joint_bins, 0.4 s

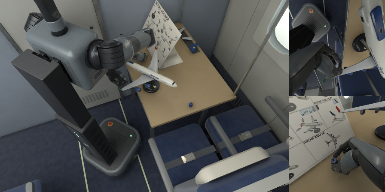R joints 68 14 -103 68 -144 87 20, 552 -56 877, 71 7 -70, -4 -99 -14, 8, tips 17 30 123, 25 64 125, 6 44 73, -13 40 65. L joints 42 44 -86 121 -129 35 -4, 224 -126 982, -5 -99 -16, 6 -17 98, 16, tips 17 -31 124, 25 -63 125, 6 -63 125, -13 -40 66. Torso joints 814. Base. Camera -320 -660 1939, 44 33 -84, 52 -85 -6

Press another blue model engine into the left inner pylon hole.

139 139 131 149 135 138 128 0 128 129 128 128 127 128 128 128 127 128 128 126 128 128 128 128 128 128 128 42 128 128 128 128 128 128 128 128 128 128 128 128 128 128 128 128
